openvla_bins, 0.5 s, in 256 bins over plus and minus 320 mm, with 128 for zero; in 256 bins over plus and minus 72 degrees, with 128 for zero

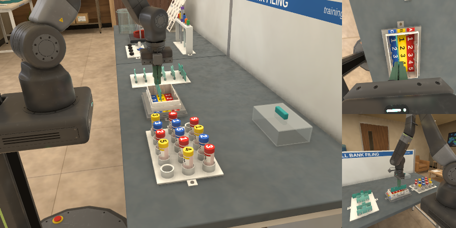R -50 -124 1112, 2 87 49, 98 -11 15, 1. Base. Camera 502, -3 -89 -46

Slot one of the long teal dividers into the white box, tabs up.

128 134 131 125 128 128 1 128 128 128
